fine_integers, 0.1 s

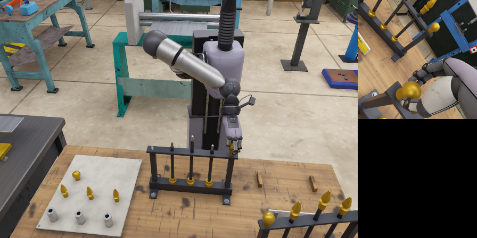R 485 -40 232, -1 0 -100, 100 0 -1, 23, tips 12 20 104, 20 55 105, 6 56 105, -8 36 47. Base. Camera 1177 -276 906, -79 6 -61, 7 100 0
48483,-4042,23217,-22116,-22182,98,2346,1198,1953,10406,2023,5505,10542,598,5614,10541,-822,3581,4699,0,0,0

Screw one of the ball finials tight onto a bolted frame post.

48563,-4154,23171,-27851,-14485,10,896,1445,3689,9929,1846,4516,10238,565,4838,10281,-820,3585,4691,1,-1,-1
